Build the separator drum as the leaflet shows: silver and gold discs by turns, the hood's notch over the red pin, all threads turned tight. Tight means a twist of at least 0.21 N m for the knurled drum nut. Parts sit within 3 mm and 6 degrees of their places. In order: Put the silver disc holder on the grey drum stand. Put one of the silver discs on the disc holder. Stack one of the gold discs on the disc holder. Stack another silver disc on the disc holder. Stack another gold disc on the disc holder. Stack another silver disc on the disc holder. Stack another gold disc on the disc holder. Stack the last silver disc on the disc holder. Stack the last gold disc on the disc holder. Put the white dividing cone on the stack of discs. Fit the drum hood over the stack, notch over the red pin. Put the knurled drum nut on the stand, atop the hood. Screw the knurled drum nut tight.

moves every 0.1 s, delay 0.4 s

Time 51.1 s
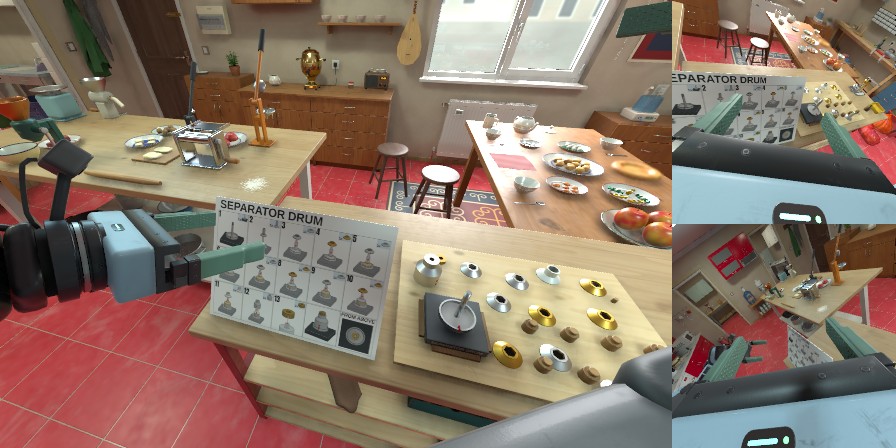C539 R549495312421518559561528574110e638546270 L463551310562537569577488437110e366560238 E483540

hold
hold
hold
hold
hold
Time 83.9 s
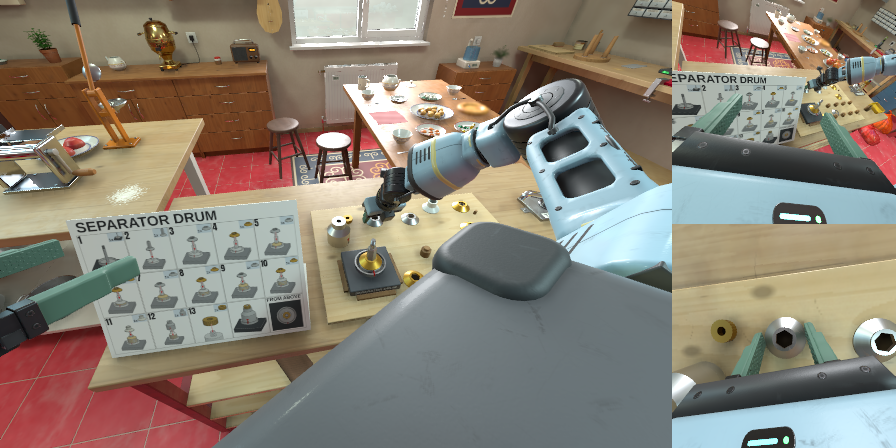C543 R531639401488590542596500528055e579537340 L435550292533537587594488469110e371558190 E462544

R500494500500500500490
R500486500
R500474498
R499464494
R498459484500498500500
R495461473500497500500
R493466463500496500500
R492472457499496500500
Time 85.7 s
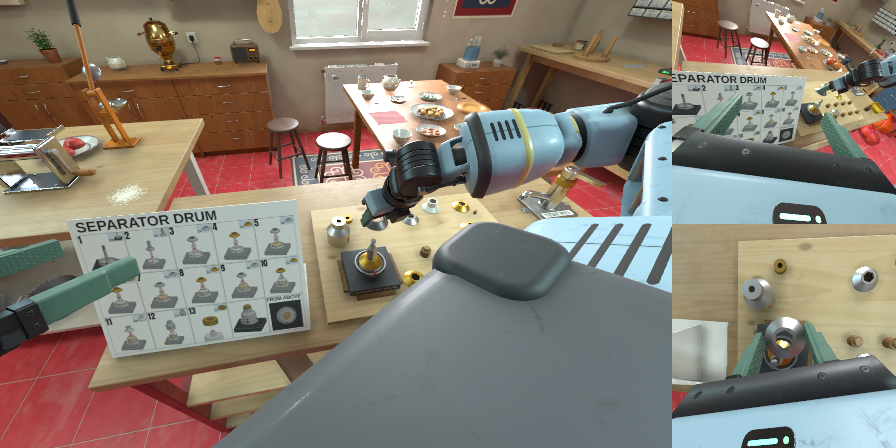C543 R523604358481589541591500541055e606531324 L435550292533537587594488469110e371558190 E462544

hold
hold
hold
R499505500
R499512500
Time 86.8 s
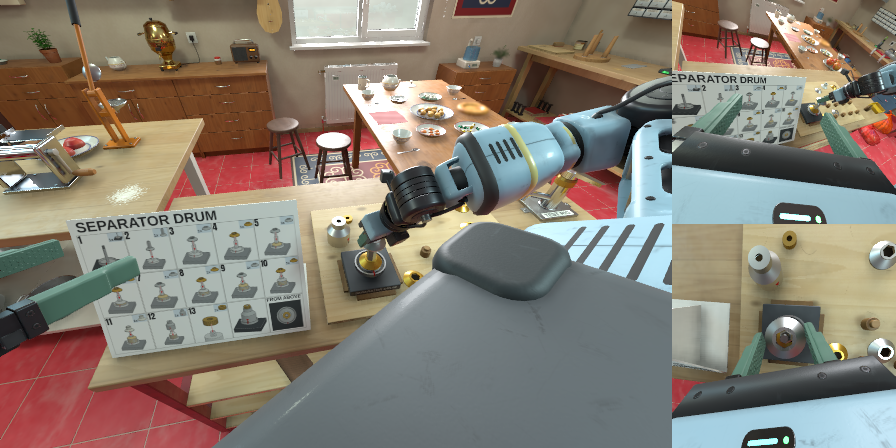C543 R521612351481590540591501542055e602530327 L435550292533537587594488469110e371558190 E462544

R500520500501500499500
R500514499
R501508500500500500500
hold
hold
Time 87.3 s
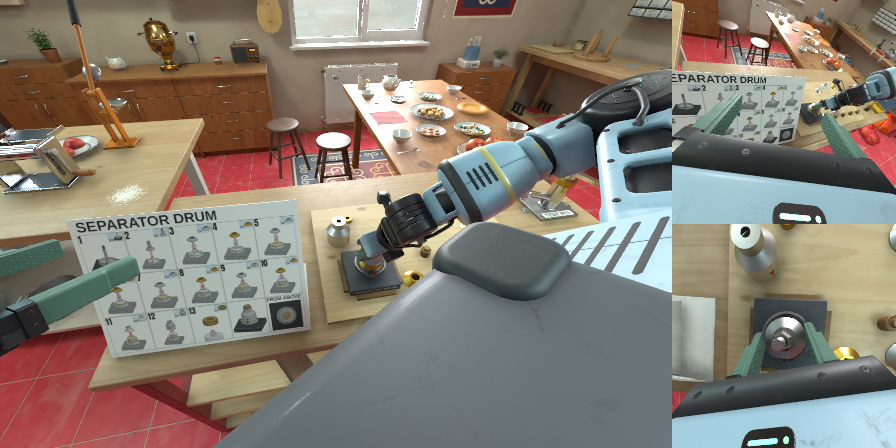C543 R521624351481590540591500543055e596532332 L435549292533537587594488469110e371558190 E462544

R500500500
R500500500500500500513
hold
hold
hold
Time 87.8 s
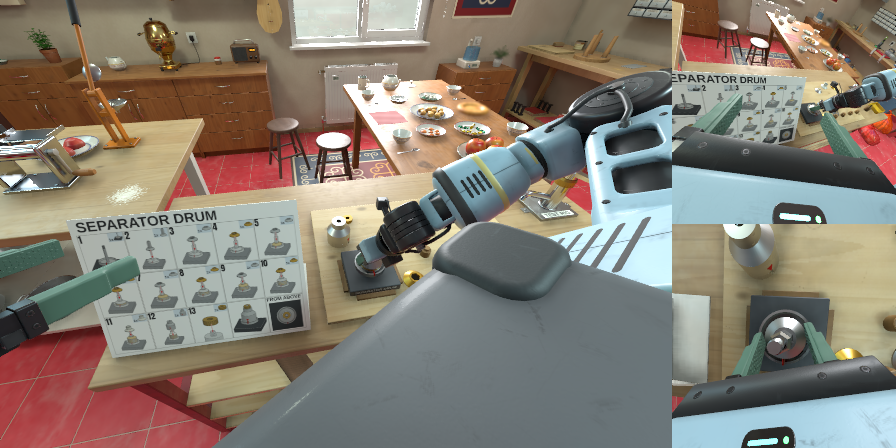C543 R521626351481590540591500543055e595532332 L435550292533537587594488469110e371558190 E462544

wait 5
R499499501
hold
hold
hold
R501494500
R501486500
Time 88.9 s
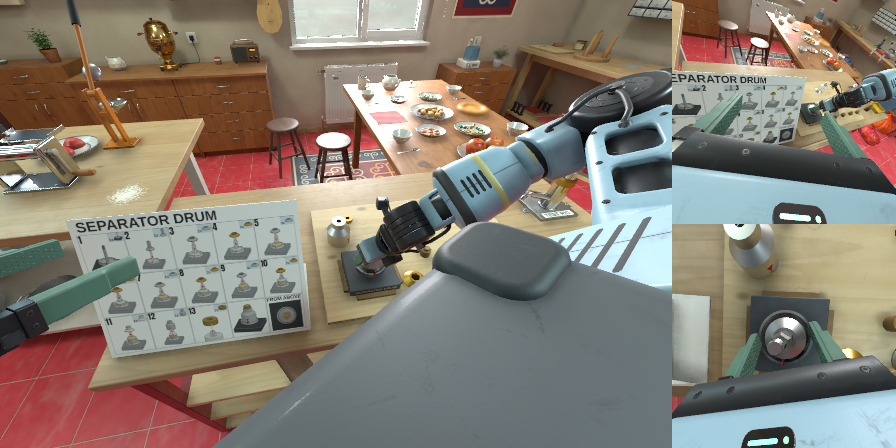C543 R521626351481590540590500543068e595532332 L435549292533537587594488469110e371558190 E462544

R502474501500501500500
R505464503500502500500
R512456506500503500500
R519456509500504500500
R527465513500506500500
R535476517500508500500e529566468
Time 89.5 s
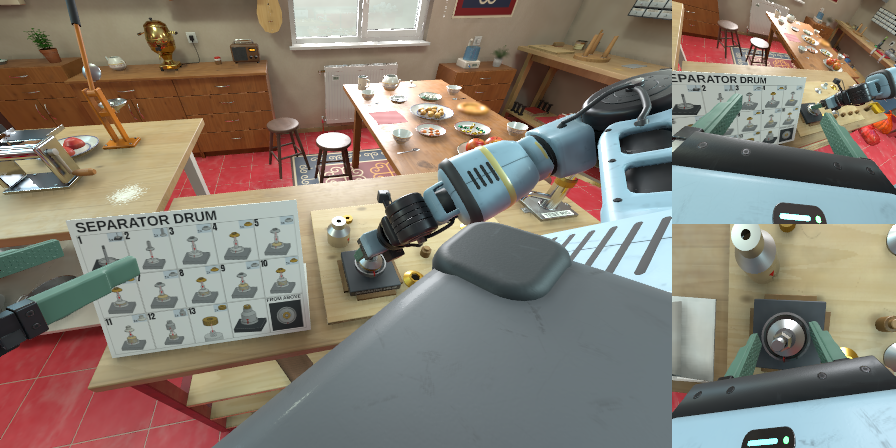C543 R522617351481590540591500542068e602531328 L435549292533537587594488469110e371558190 E462544

R542490520499510500500
R548501523500512499500
R549510524500512499500
R549516523500512499500
R549520523500512499500
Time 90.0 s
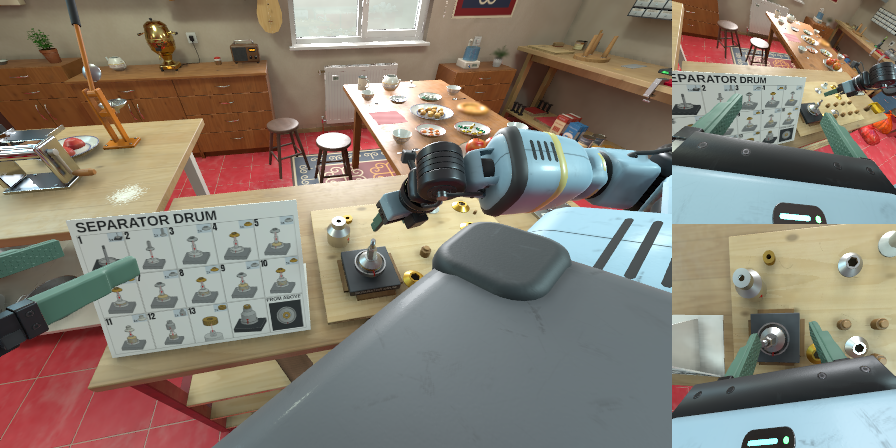C543 R533599357484589542594501534068e616551315 L435550292533537587594488469110e371558190 E462544

R548521523501512499500
R548521522501512499500e506507482
R547520522500511499500e506501487
R547519522500511499500e504502490
R546520522501511499500e501505493
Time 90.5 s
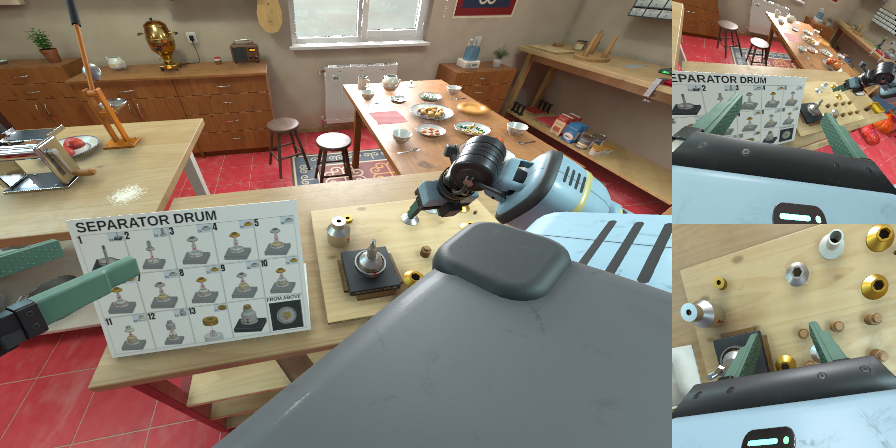C543 R561606370494590543599501511068e622575296 L435549292533537587594488469110e371558190 E462544

R546521522501511500500e500505495
R545521521500511500500e499503499
R541521519500510499500e499501501
R536521517501508499500
R526517513501506500500
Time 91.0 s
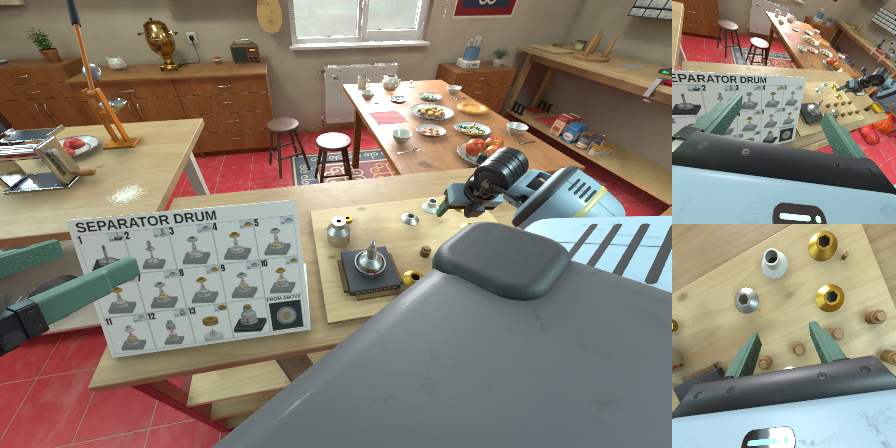C543 R586616382504590544600500491068e623577291 L435550292533537587594488469110e371558190 E462544

R516511508
R508505504500502499500
R502502501500501499500
R500500500
hold
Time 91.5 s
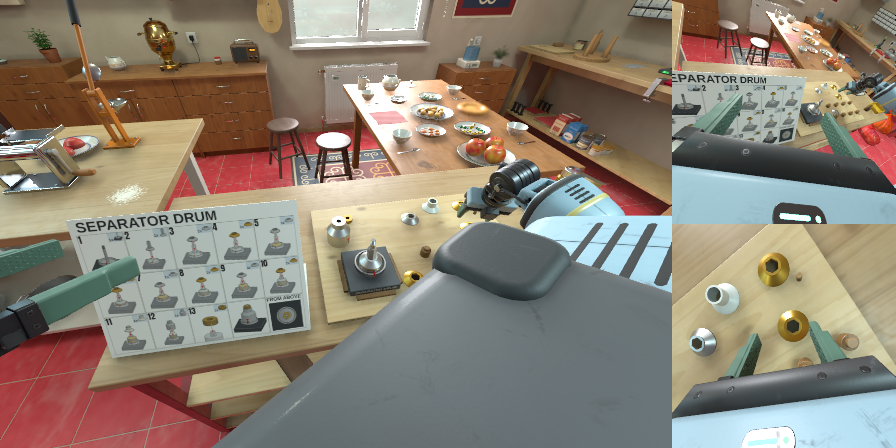C543 R604627390510590543597501476068e622577293 L435550292533537587594488469110e371558190 E462544

hold
R500505500
R500512501
R501519502
R502522503
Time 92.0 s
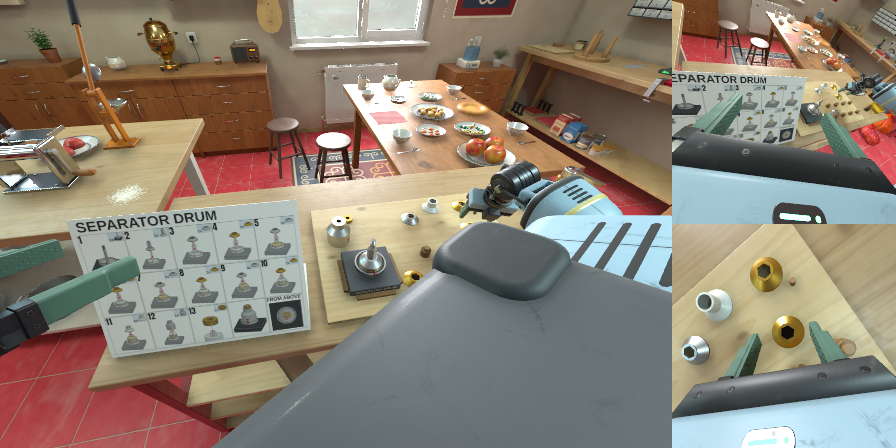C543 R606628391511590543597500475068e622577293 L435550292533537587594488469110e371558190 E462544

R502520503
R501513503
R501507502
hold
hold
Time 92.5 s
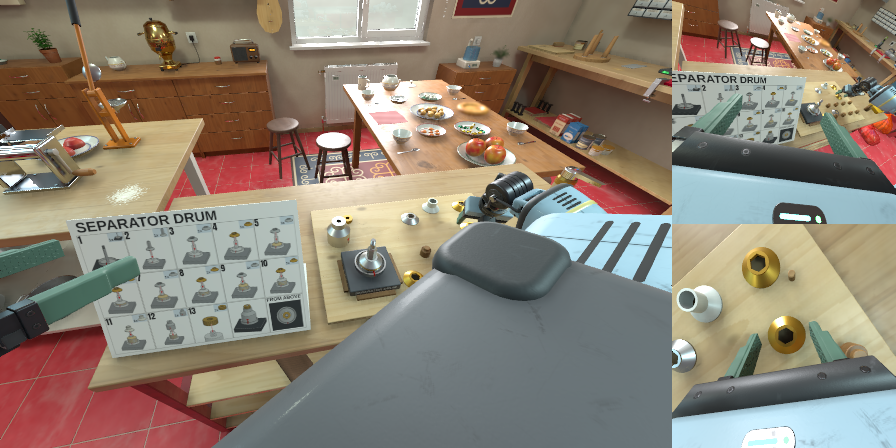C543 R606637392511590543597500475068e621579294 L435550292533537587594488469110e371558190 E462544

hold
hold
R500500500500500500481
hold
hold
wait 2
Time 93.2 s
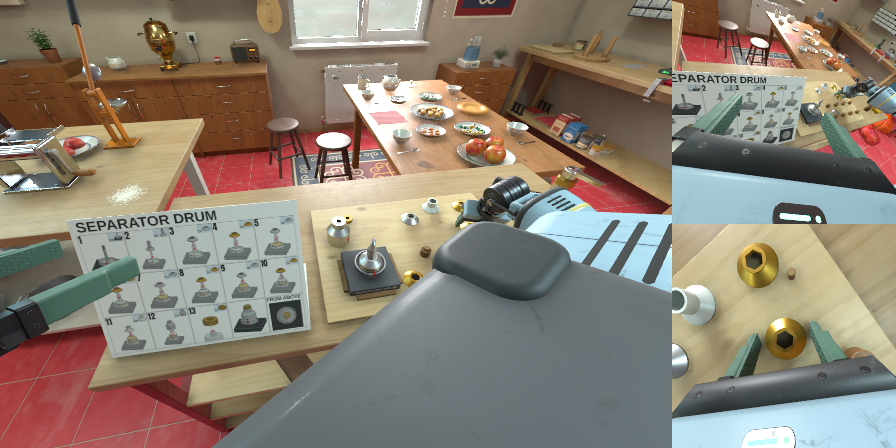C543 R607639392511590543597500475066e620580295 L435550292533537587594488469110e371558190 E462544

hold
R499494500500500500490
R498486499
R494475497500498500500
R487468494500496500500
R473470487500493500500
R460478481500491500500
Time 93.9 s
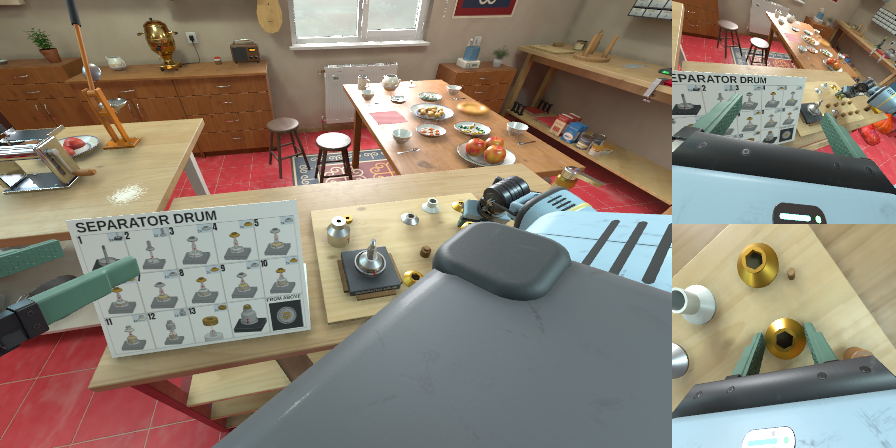C543 R606637392511590543597500475055e621579294 L435550292533537587594488469110e371558190 E462544

R454483478500489500500
R453483478499488500500
R453483477499488501500
R453484477499489501500
R453484477500489500500
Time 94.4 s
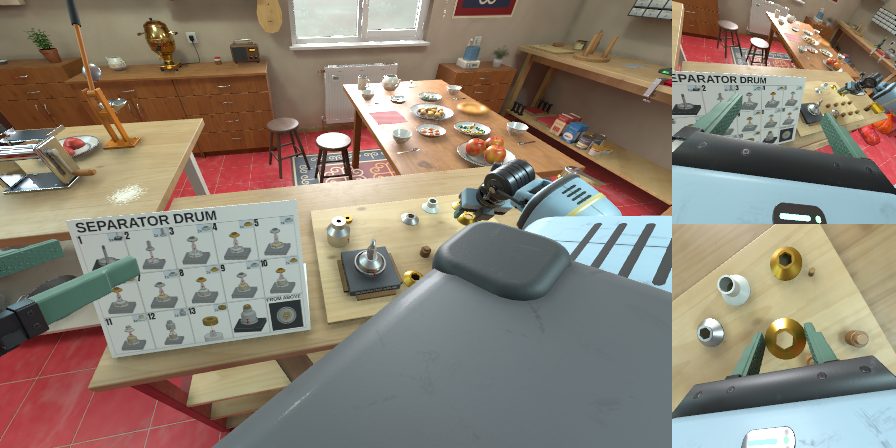C543 R595624387507589544599500485055e623577292 L435550292533537587594488469110e371558190 E462544

R452483478500488500500e499489513
R453483478500488500500e498485517
R453483477499488500500
R453483477499488501500
R452483478500488501500
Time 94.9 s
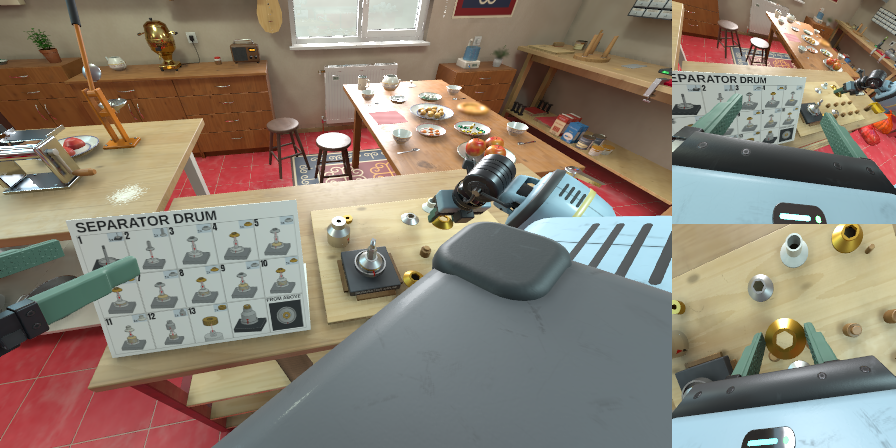C543 R568614374497589545600499508055e623574295 L435550292533537587594488469110e371558190 E462544

R452486478500489501500
R452489477500490500500
R459493480500492500500
R466497483500494500500e472427532
R472501486499495501500
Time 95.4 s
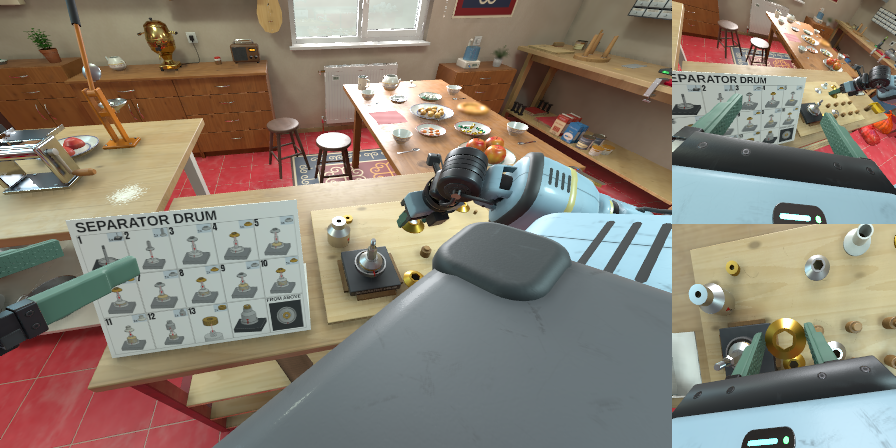C543 R542605362487589543595500530055e619560309 L435549292533537587594488469110e371558190 E462544

R479503489499496501500
R488501495
R495500498
R499500500
hold
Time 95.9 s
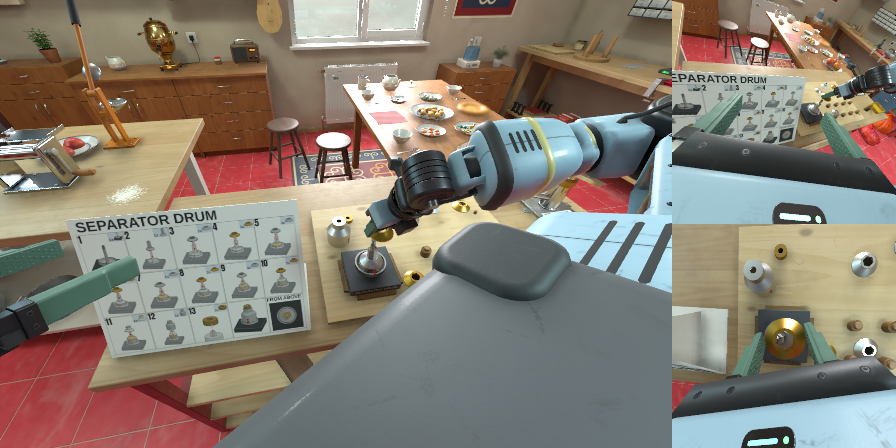C543 R523603352482590541591499542055e605529324 L435549292533537587594488469110e371558190 E462544

hold
R500501500
R501505500
R501511500
R501520500
R501526500
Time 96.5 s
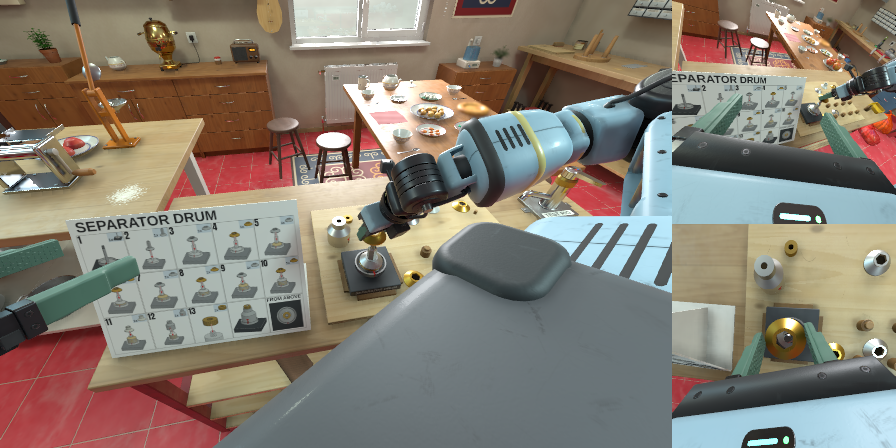C543 R521603351481590540591500542055e604528325 L435549292533537587594488469110e371558190 E462544

R500525500
R500522501
R500521500
R500521500
R500518500
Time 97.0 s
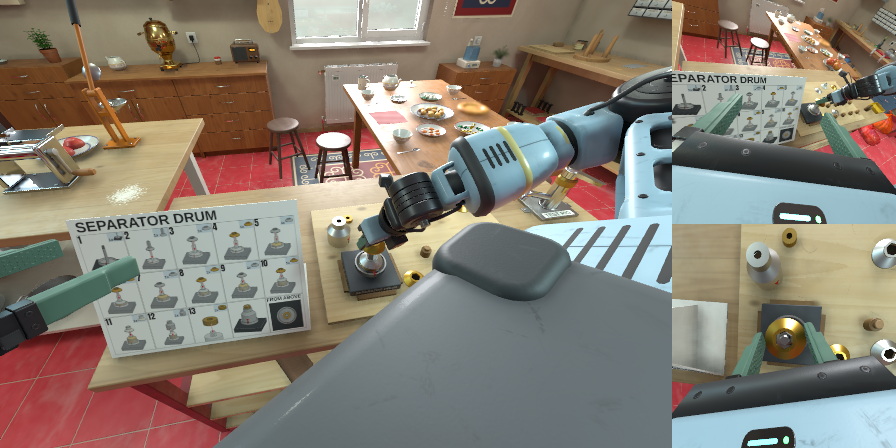C543 R521614351481590540591500542055e600529328 L435549292533537587594488469110e371558190 E462544

R500514500
R501507500
R500502500500499500500
hold
hold
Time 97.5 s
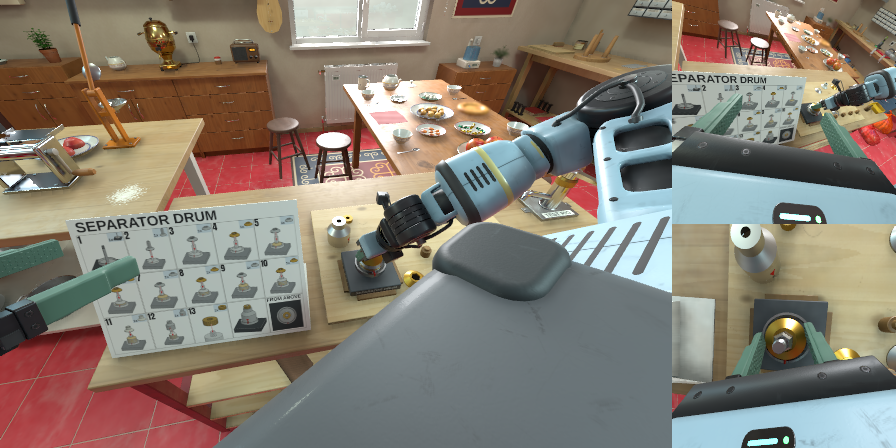C543 R521624351481590540591500542055e595531332 L435549292533537587594488469110e371558190 E462544

R500500500500500500513
hold
hold
hold
hold
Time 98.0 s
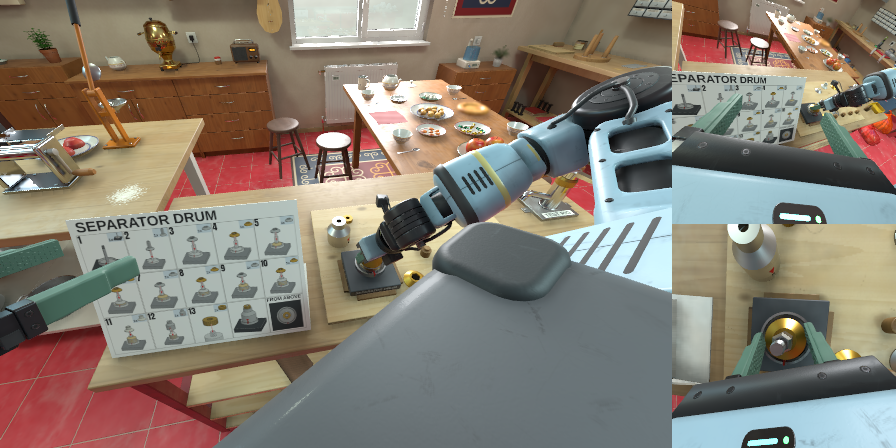C543 R521625351481590540590500543056e595531332 L435549292533537587594488469110e371558190 E462544

hold
R501493500
R501485501500501500500
R504473505500503500500
R508466511500505500500
R517468522500510500500
R525476533500515500500
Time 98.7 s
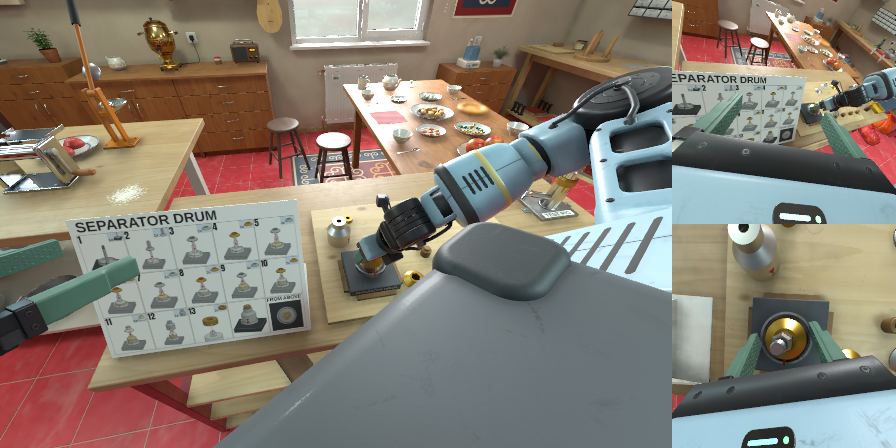C543 R521622351481590540590500543068e597530331 L435549292533537587594488469110e371558190 E462544

R530490539500517500500
R531501541500518500500
R532507542500519499500
R532508542500519499500
R532509541501519500500
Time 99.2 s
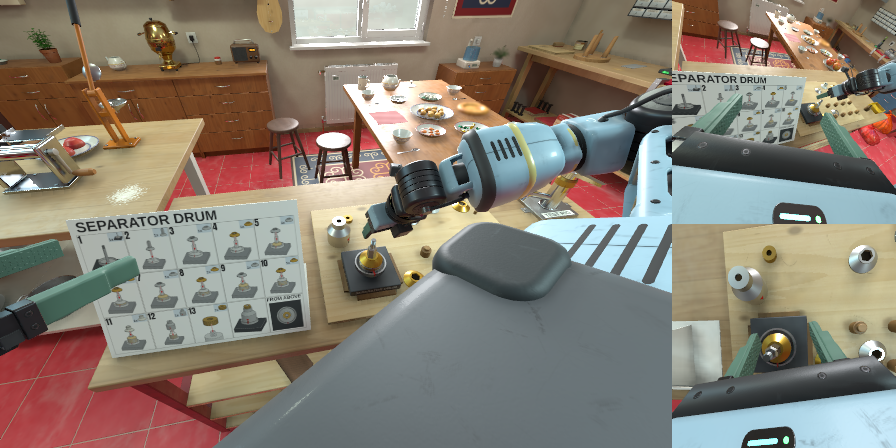C543 R530608362488589543596501526068e608534323 L435549292533537587594488469110e371558190 E462544

R533510540501519500500
R532513540500518500500
R530517539500516500500
R524525532501513500500
R517530523501509499500
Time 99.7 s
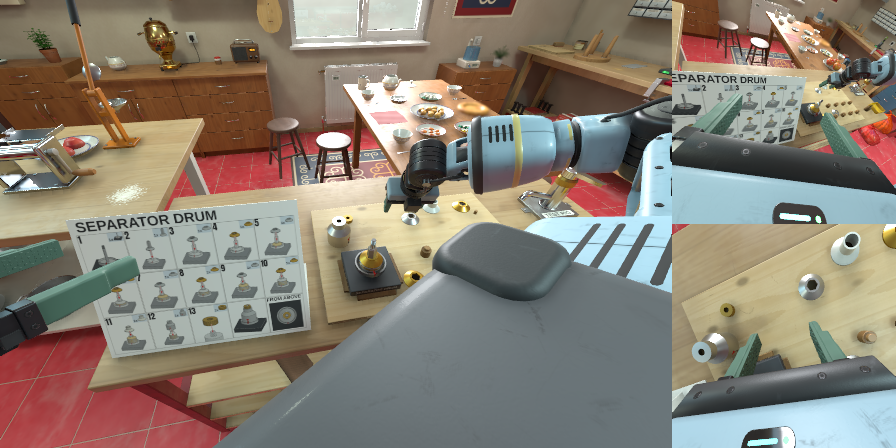C543 R547612384503590544600500492068e607533324 L435549292533537587594488469110e371558190 E462544

R510526513
R505517505
R501508501
R500503500
hold
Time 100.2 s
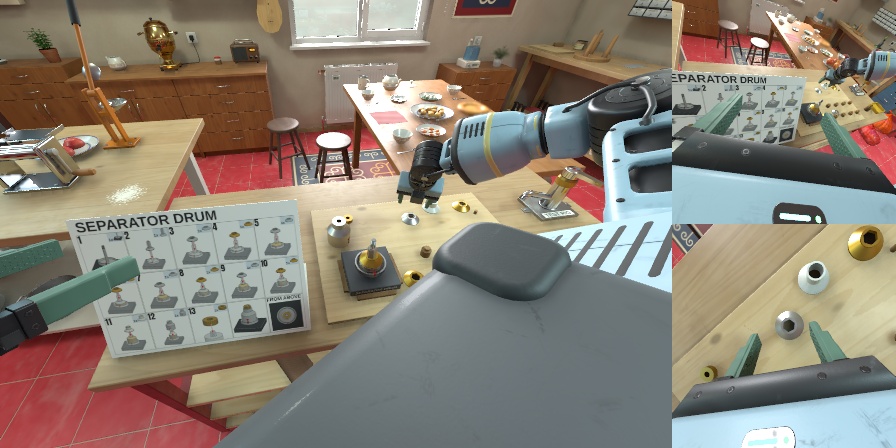C543 R560624401514590542595500468068e595531332 L435549292533537587595488470110e371558190 E462544

hold
hold
R500505500
R500512501
R501520502
R501524503
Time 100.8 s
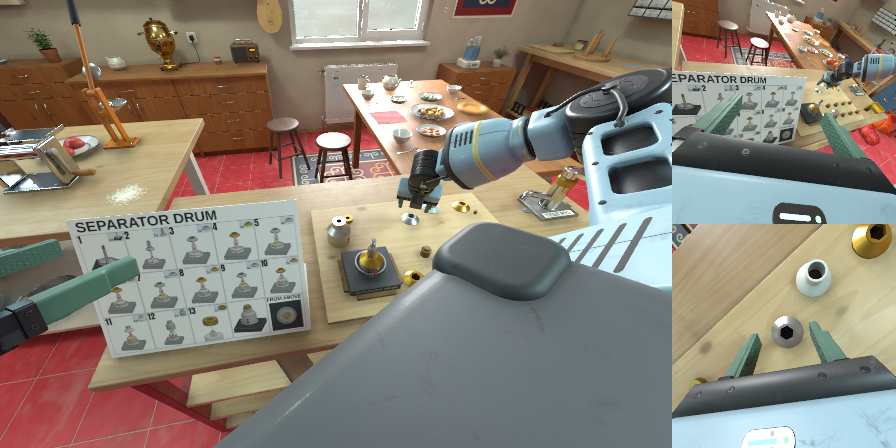C543 R561628402514589542595500468068e594532332 L435549292533537587594488469110e371558190 E462544

R501520503
R501514503
R501507502
R500502501
hold
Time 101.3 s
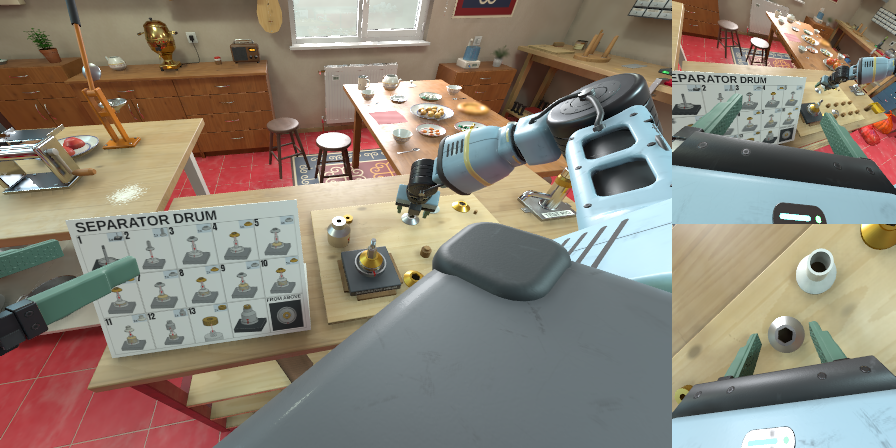C543 R561637402514590542595500468068e589535336 L435549292533537587594488469110e371558190 E462544

hold
hold
R500500500500500500481
hold
hold
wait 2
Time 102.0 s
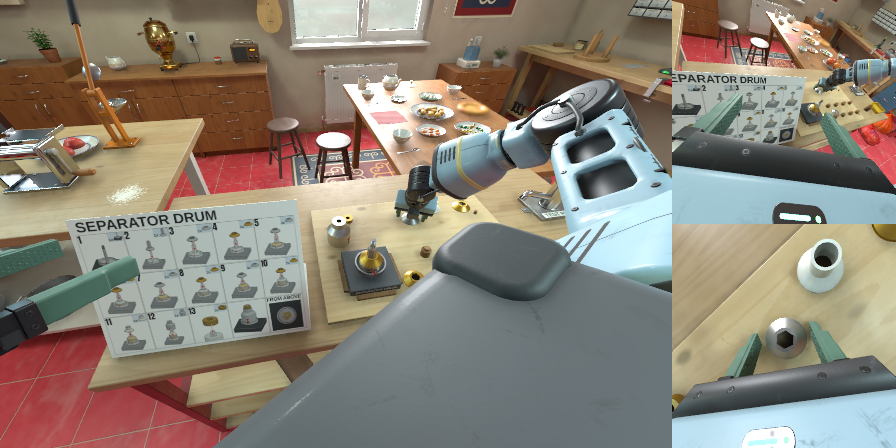C543 R561639403514589542595500468068e588536337 L435549292533537587594488469110e371558190 E462544

hold
R500494500500500500490
R500487499
R497476496500499500500
R494468491500496500500
R485468480500491500500
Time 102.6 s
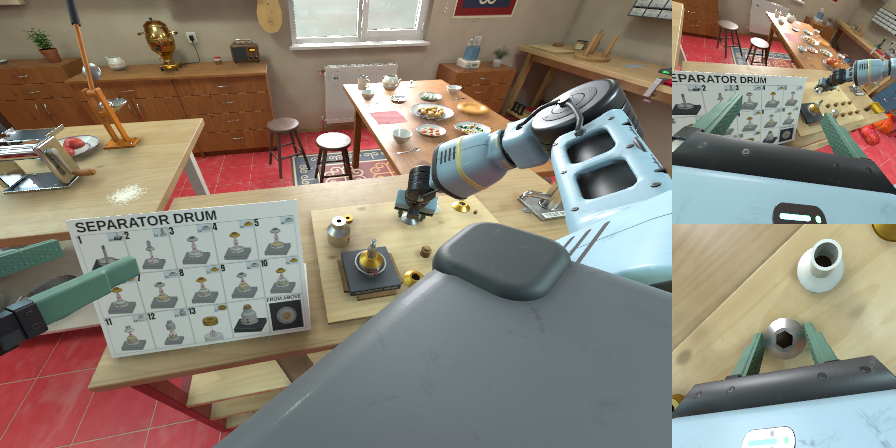C543 R561638403514589542595500468055e588536336 L435549292533537587594488469110e371558190 E462544

R476472469500486500500e528499483
R472475464499483500500
R471476463499482500500
R471478462500482500500
R470477462500483500500
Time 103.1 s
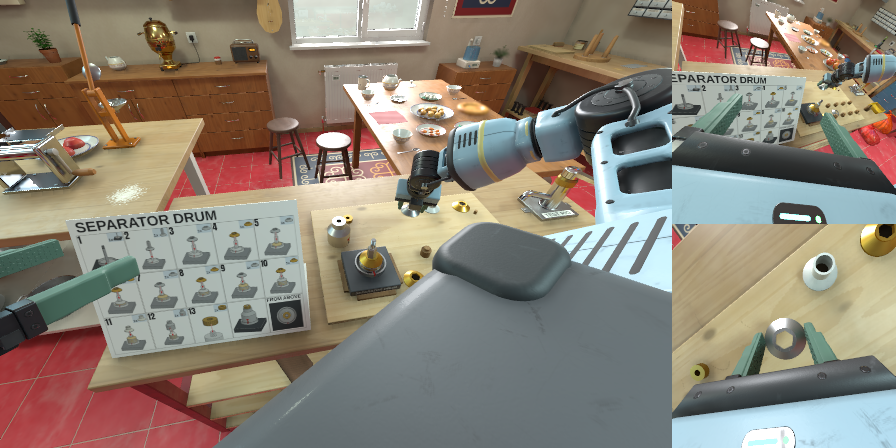C543 R555623395509589544598500481055e600532329 L435549292533537587594488469110e371558190 E462544

R471477462499483500500
R471477463499482500500
R470481461500483500500
R470485460500484500500
R472491463500487500500
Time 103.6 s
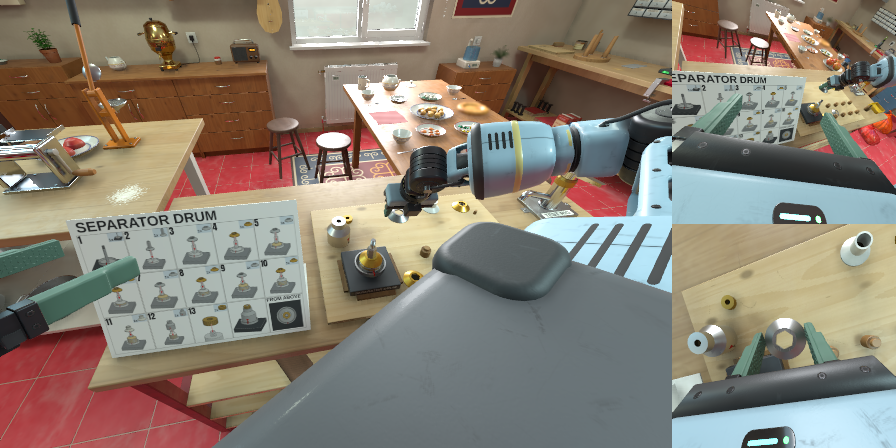C543 R541612377496589545599500510055e608535323 L435550292533537587594488469110e371558190 E462544

R475496467499489500500
R482500475499493500500
R489502484499496500500
R495502493
hold
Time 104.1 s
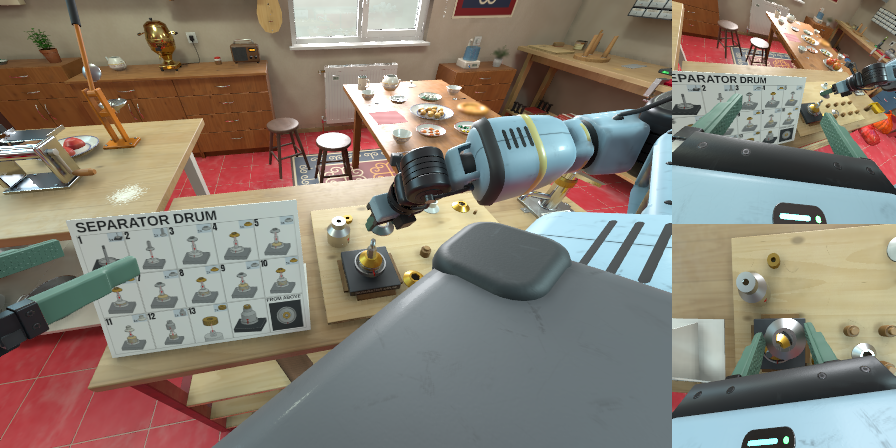C543 R524604355483589541592499540055e606530324 L435550292533537587594488469110e371558190 E462544

hold
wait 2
R500504500
R500510500
R500519501
R500525501501500501500
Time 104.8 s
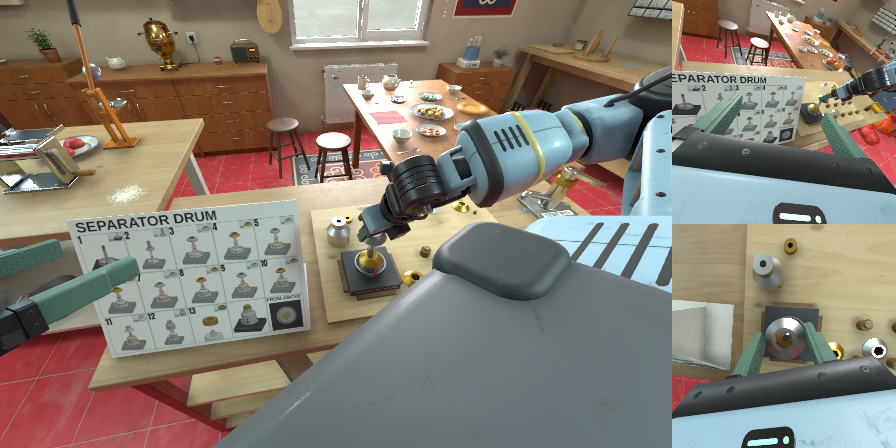C543 R521604351481590540590500543055e603527325 L435549292533537587594488469110e371558190 E462544

R500524500
R500521500
R500520500
R500520500
R500516500
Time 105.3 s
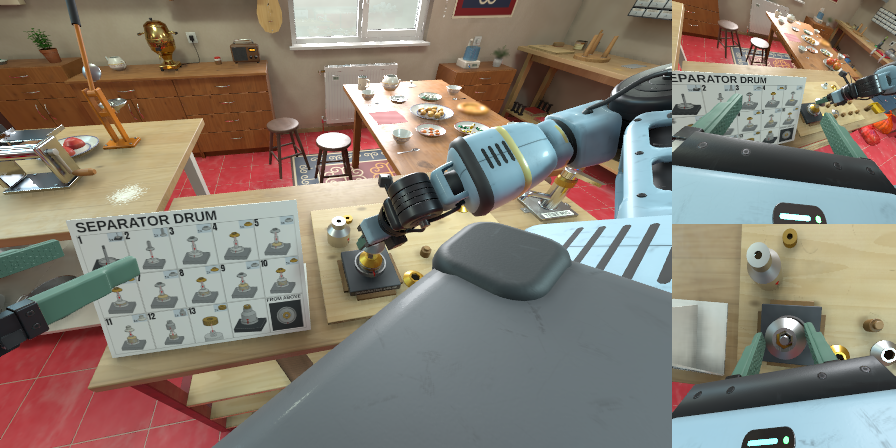C543 R521614351481589541590500543055e600528328 L435550292533537587594488469110e371558190 E462544

R500512500
R501506500
R501502500
R500500500
hold
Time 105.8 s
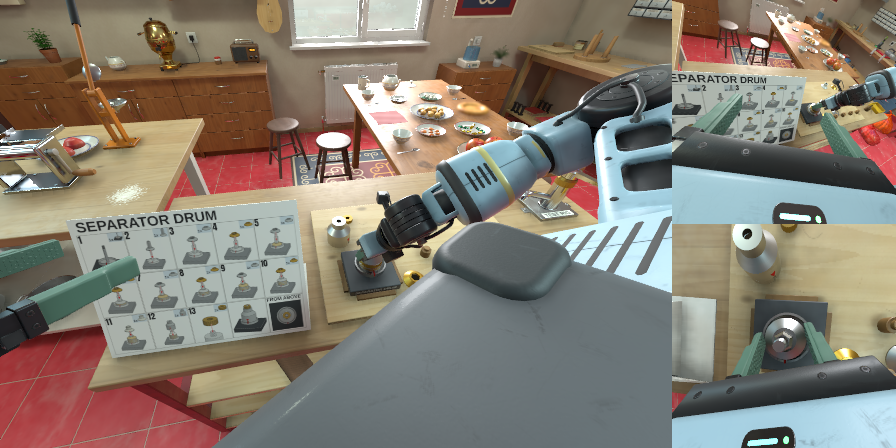C543 R521623351480589541590500543055e596531332 L435550292533537587594488469110e371558190 E462544

R500500500500500500513
hold
hold
hold
hold
hold
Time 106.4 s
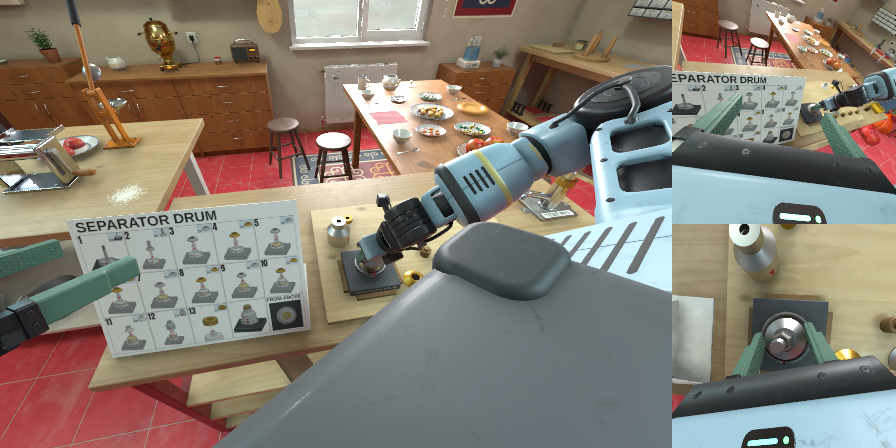C543 R521624351480589541590500543068e596531332 L435550292533537587594488469110e371558190 E462544

R500493500
R500485501
R502472502500501500500
R505462504
R511455509500502500500
R518456514500504500500
R525466520500505500500
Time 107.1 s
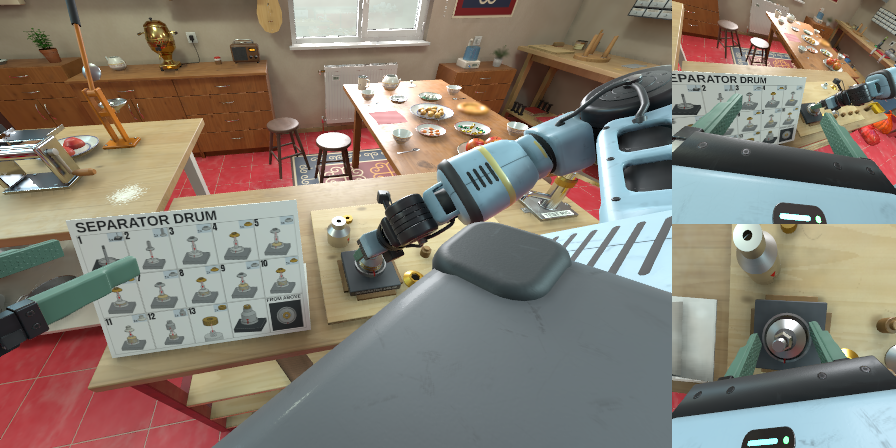C543 R521619351481589541590500543068e599530329 L435550292533537587594488469110e371558190 E462544

R531479525500505500500e526567474
R537493528500506500500e515564475
R543504531500508499500e511552475
R544513533501508499500
R544518533501508499500
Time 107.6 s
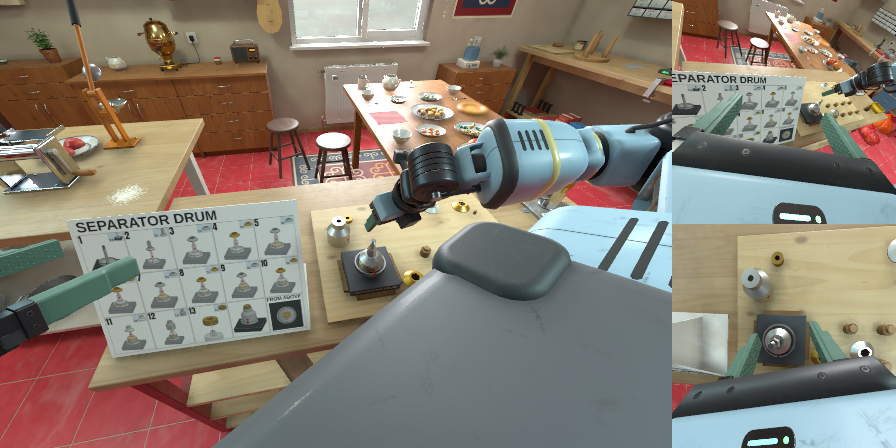C543 R530598359482589542593501537068e616549316 L435550292533537587594488469110e371558190 E462544

R543521533501508499500
R542522532501508499500
R542521532501508500500
R542521531501508500500
R542521531501508499500
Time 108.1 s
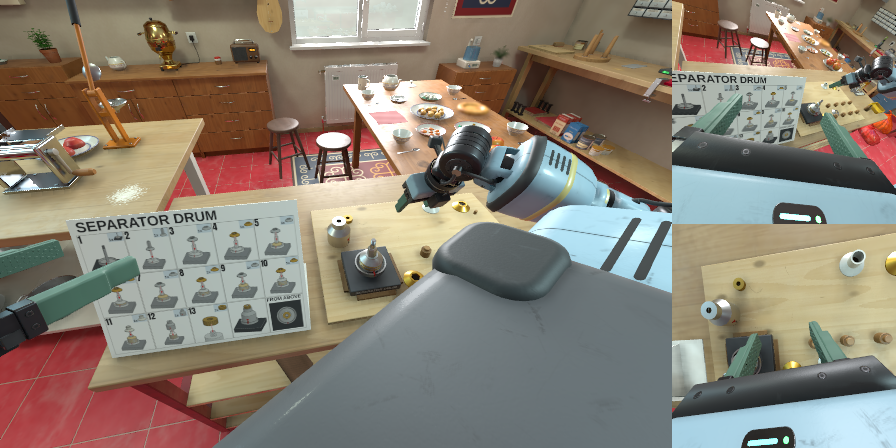C543 R553603375488589544597501525068e619570304 L435549292533537587594488469110e371558190 E462544

R541522531501508499500e499497503
R541521532501508500500
R541521532501507500500
R541520531501507499500e496491512
R541518532501507499500e494486517
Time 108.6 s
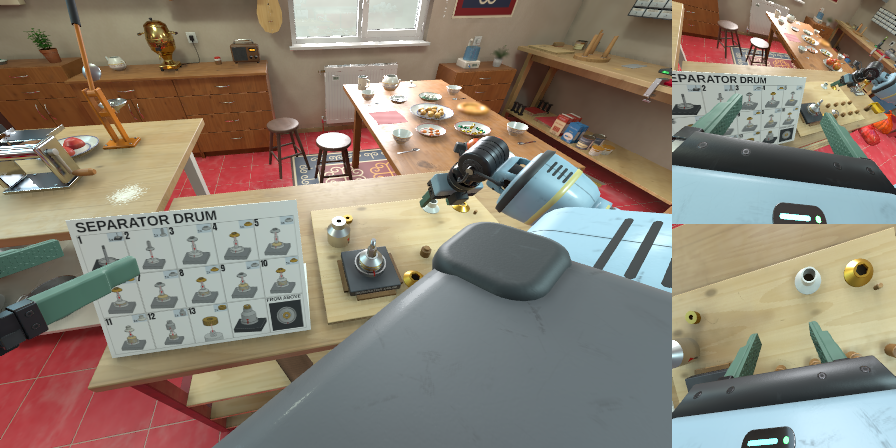C543 R575614392495589546599500511068e619573302 L435549292533537587594488469110e371558190 E462544

R540514531501506499500
R538510529501505500500
R529507522501504500500
R519504515
R509501508
